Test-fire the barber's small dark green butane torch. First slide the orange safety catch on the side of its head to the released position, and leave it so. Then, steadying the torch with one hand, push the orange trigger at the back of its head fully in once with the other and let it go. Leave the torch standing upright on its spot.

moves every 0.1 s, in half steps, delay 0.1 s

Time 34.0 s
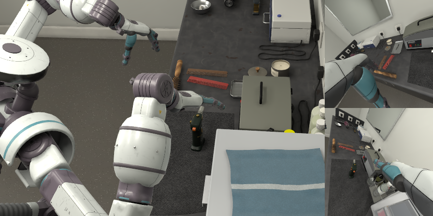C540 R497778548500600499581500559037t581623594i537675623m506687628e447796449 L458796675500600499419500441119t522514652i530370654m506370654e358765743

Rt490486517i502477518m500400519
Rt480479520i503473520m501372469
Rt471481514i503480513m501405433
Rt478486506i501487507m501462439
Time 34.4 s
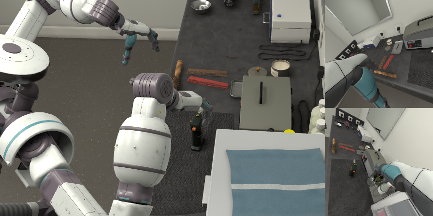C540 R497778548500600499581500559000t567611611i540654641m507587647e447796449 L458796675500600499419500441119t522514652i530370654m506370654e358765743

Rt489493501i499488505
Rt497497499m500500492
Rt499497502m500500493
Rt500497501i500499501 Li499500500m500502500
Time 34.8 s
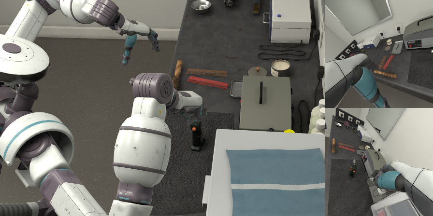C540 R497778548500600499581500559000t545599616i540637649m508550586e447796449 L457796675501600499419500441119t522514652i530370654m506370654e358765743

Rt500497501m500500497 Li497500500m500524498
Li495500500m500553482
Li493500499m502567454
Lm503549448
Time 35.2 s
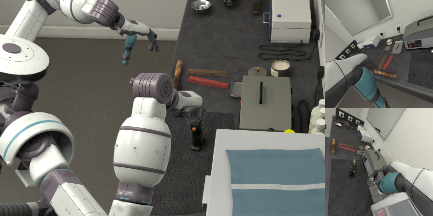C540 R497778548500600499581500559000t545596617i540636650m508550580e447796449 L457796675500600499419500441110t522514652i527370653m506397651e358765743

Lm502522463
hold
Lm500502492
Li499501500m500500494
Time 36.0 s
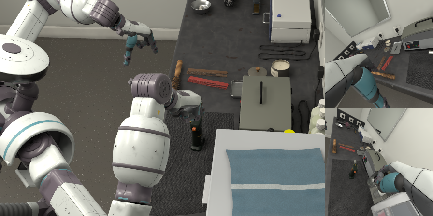C540 R496779550502600500579498561000t545595617i540636650m508550580e446796449 L459795672502600499417501444077t522511653i522381656m508445593e360765742

R476542542506480486500 L558504426496532493500t500490500i500507499e551510482
R476556542508478485500 L562506418493536491500t500490500i500509500e558520477
R481568536510478485500 L566508415493538490500t500489500i500505500e558526477
R486574531510478483500 L566510417493538490500t500489500i500505500e558532477
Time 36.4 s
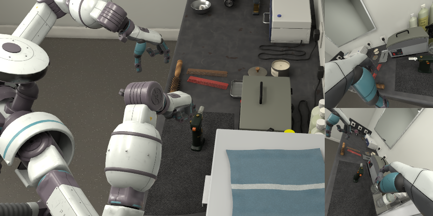C540 R491787559512599505569489572000t545595617i540636650m508550580e440798445 L471796657506600495407504464059t522497653i522391654m508445593e371767738

R491578526510476483500 L566512417493536490500t500499500i500503500e558532476
R493582521508476483500e429518468 L564516418492536488500t500493500i501513500m500500497e559536473
R497586518508478485500e429514470 L564520418492536488500t499500500i500502500m501500500e556544472
R500586516510478485500e433512475 L565522420492538488500t500499500i500501500e556544470
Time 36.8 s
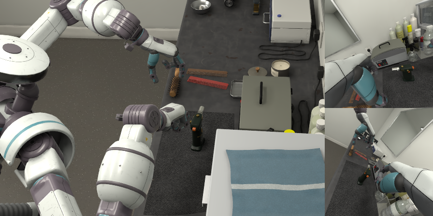C540 R489803565522597512554477581000t545595617i540636650m508550580e428802439 L485799639510599489401509490048t522490654i522398655m508445592e384773732

R504584513510478485500e440514479 L562530424493536490500t500499500i499496500m500500502e552548471
R505580509508478485500e450512485 L559532429493534490500e550550469
R506570507506482486500e461510488 L549532438493528491500e544546471
R506558507505486488500e473508493 L540530451494524493500e531542479
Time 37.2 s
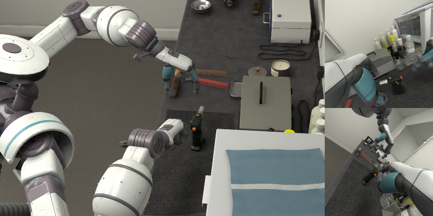C540 R490820569530593522537468587000t545595617i540636650m508550580e416804435 L499804622513598482403516516045t522487654i522398655m509445593e396782725

R504544505504488493500e481502493 L530526465496518493500
R503530503505492495500e486504496 L520522476496512495500
R501518502503496497500e491506496 L511514487497508497500
R500506500e496498499
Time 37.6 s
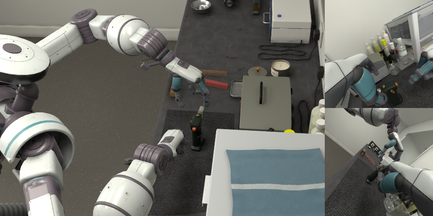C540 R491830570534590528527463589000t545595617i540636650m508550580e412806434 L505809613514597478406520529044t522486654i521398655m508445593e402789721

Re501496502 L500502500
hold
hold
hold
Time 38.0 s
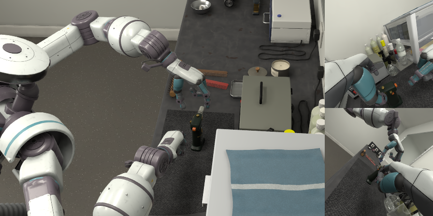C540 R491831570534590528527462589000t545595617i540636650m508550580e411805434 L506810613514596477407521530044t522486654i521398655m508445593e402790720

hold
L504512499t500498500i500502500
L505526496t500495500i500505500
L507540494
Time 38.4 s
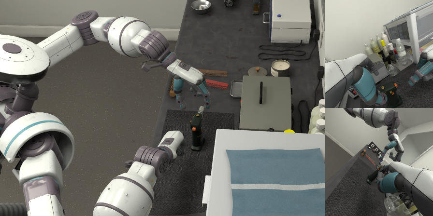C540 R491831570534590528527462588000t545595617i540636650m508550580e411805434 L506811613514596477407521530044t522486654i521398655m508445593e402791720

L507544494t500496500i500505500
L505544496t500496500i500505500
L503542497i500505500
R501502504 L502534499t500496500i501505500e500512500
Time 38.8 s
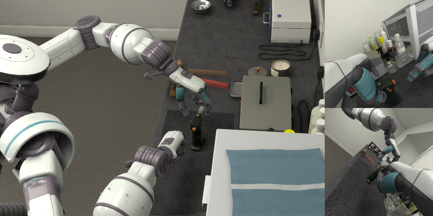C540 R491831570534590528527462588000t545595617i540636650m508550580e411805434 L507820611514596477407521530036t522481654i521404655m508445593e403796720

R502506506 L500524500t500496500i501505500
R503508510 L500512500t500496500i501505500
R501508512 Lt500495500i500505500
R502510514 Lt500495500i500505500
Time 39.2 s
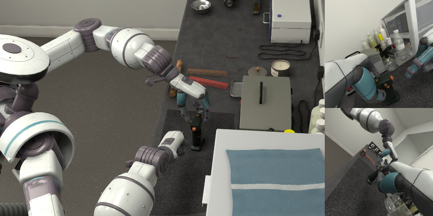C540 R491832571534590528527462588000t545595617i540636650m508550580e413805434 L508825611514596477407521530028t521476654i523410655m508445593e403799720

R502510516 Lt500495500i500505500
R504510515 Lt500495500i501505500
R504510515 Lt500495500i501505500
R504510515 Lt500495500i501505500
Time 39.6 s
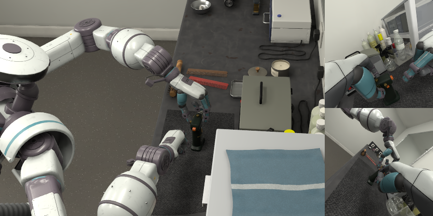C540 R492834575534590528527462589000t545595617i540636650m508550580e417805435 L508825611514596477407521530020t522471654i523416655m508445593e403799720

R503508518 Lt500495500i500505500
R504506515 Lt500496499i500504499m500500499
R504504513 Lt501489497i501511497m500500496
R503504512 L500506500t501483495i502517495
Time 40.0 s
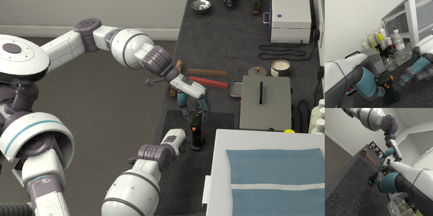C540 R493836578534590528527462589000t545595617i540636650m508550580e421804436 L508825611514596477407521530015t522468654i523419655m508445593e403799720

R503502512 L500510500t502481494i503518494m500500496
R502500508 L498512501t501481495i503520494m500500496
R504500505 L500514500m500500496
L500514500501500502500m500500496
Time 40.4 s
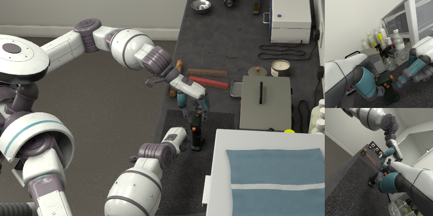C540 R493836580534590528527462588000t545595617i540636650m508550580e424804437 L507826611515596477407521530013t522465653i523419655m508445588e403799720

Lm500500496
hold
Lm500500496
R501502502
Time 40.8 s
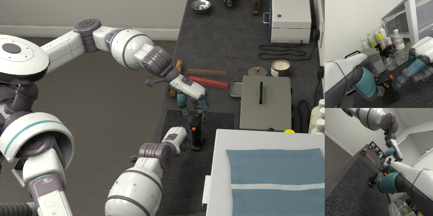C540 R494836581534590529527462588000t545595617i540636650m508550580e424804438 L507826611514596477407521530013t522465653i523419655m509445583e403799720

R505502511498498501500 Lm500500497
R508500523
R511500526500500500500
R508502521
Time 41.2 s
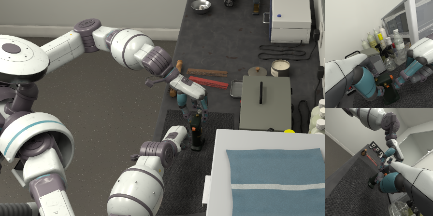C540 R494836583533590528526463589000t545595617i540636650m508550580e428804439 L507826611514596477407521530013t522465653i523419655m509445580e403800720

R506500515
R506500513 Lt501483496m500499499
R506502513
R506502513
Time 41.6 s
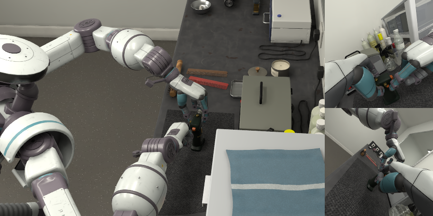C540 R496836586534590528526462589000t545595617i540636650m508550580e432803441 L507826611514596477407521530013t522465653i523419655m509445579e403800720

R505500509
R504500507
hold
hold
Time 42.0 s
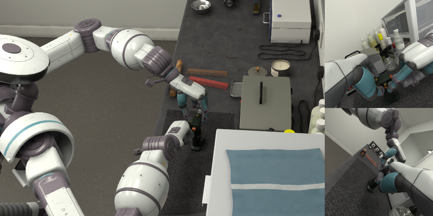C540 R496836589534590528526462589000t545595617i540635650m508550580e435803442 L507826611514596477407521530013t521465653i523419655m509444579e403799720

R497500490i499502499
R490500480
R486498464
R488496456e444498476
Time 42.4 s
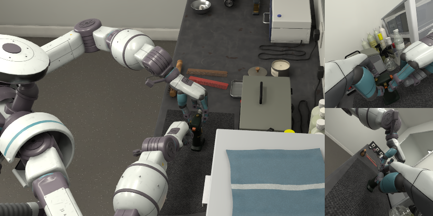C540 R495836587534590528526462589000t545595617i540636650m508550580e432804441 L507826611514596477407521530013t522465653i523419655m509444579e403799720

R499494452
R513492457i501499500
R523492471
R526494482
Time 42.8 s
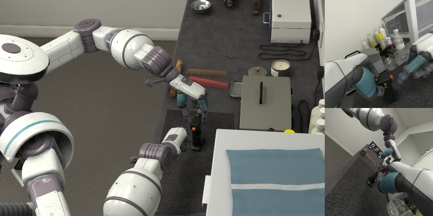C540 R494834577534590528526462589000t545595617i540636649m508550580e421804437 L507826611514596477407521530013t522465653i523419655m509444579e403799720

R521496492
R514498498
R506500500
hold
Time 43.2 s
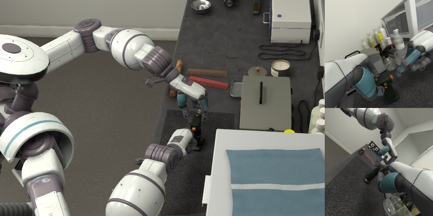C540 R498833575534590528526462589000t545595617i540636649m508550580e421804437 L507826611514596477407521530013t522465653i523419655m509444579e403799720

hold
hold
hold
R504502501
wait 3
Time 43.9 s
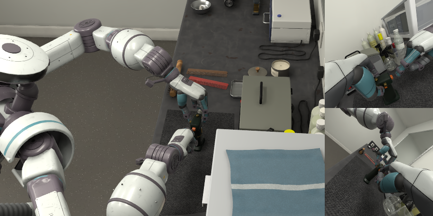C540 R499833575534590528526462589000t545595617i541636649m508550580e422804437 L507826611514596477407521530013t522465653i523419655m509444579e403799720

R504502505
R505502511
R506502515
R506502515
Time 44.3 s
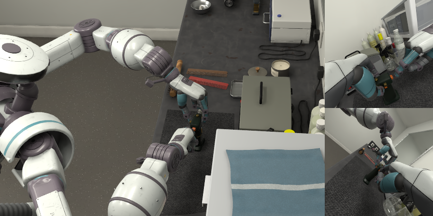C540 R499833576534590528526462589000t545595617i541636649m508550580e423804437 L507826611514596477407521530013t522465653i523419655m509444579e403799720

R506502515
R506502515
R506502513i500501500
R508502512
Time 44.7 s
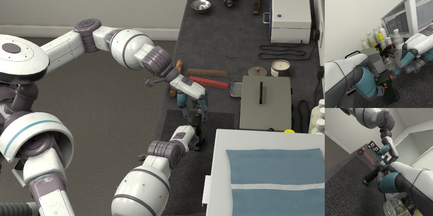C540 R500833579534590528526462589000t545595617i540632651m508550580e427804439 L507826612514596477407521530013t521465653i523419655m509444579e403799720

R505502511i500504499
R505502511i500506498
R505502511i500508497
R505500509i500509497
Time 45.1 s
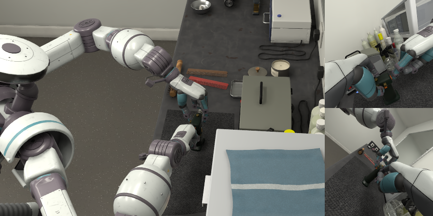C540 R501834581534590529526462589000t545595617i540629652m508550580e429804440 L507826612514596477407521530013t521465653i523419655m509444579e403799720

R504500507i500510497
Ri500512496
hold
Ri500513495
